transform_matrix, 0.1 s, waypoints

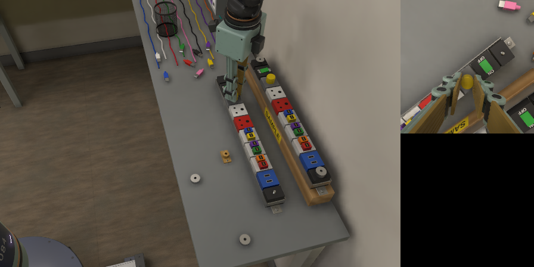R 825 246 67, 0 0 -100, 73 69 0, 23. Base. Camera 532 -459 817, 16 60 -78, 97 -25 1
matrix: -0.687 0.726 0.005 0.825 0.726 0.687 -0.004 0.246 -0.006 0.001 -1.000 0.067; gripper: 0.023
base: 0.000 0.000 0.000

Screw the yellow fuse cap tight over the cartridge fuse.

matrix: -0.263 0.965 0.006 0.825 0.965 0.263 0.002 0.245 0.001 0.006 -1.000 0.066; gripper: 0.014
base: 0.001 0.000 0.000
